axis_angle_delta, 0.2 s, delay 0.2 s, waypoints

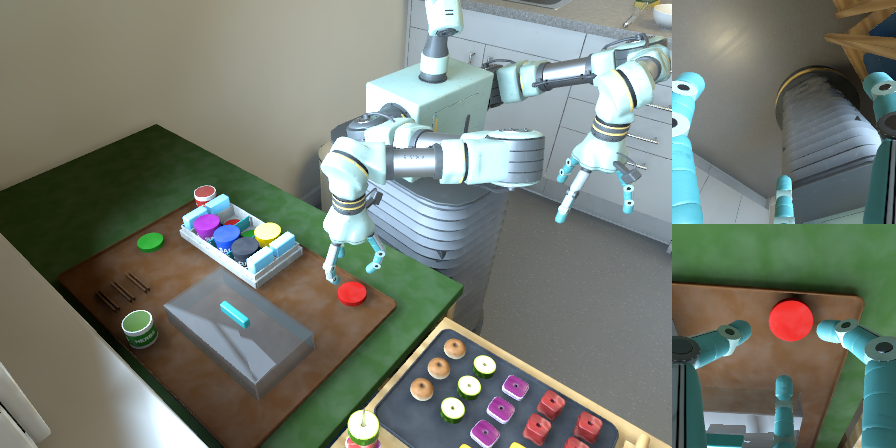R 223 -440 867, -1 0 -100, 96 -29 -1, 67, tips 0 -41 147, 36 21 147, -36 21 147. L 453 -11 946, 0 0 -100, 0 -100 0, 142, tips 0 82 147, 71 -41 147, -71 -41 147. Base. Camera 756 -896 1547, -60 48 -63, 64 77 -2

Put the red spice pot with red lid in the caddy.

right position: 1.0 0.2 -0.3; rotation: 0.09 -0.24 -0.97 1.6; gripper: 6.8; thumb: 0.0 0.1 0.0; index: 0.0 0.0 0.0; middle: 0.0 0.0 0.0
left position: -0.1 -0.1 0.0; rotation: -0.58 -0.81 -0.10 0.1
base: -0.1 0.0 0.0
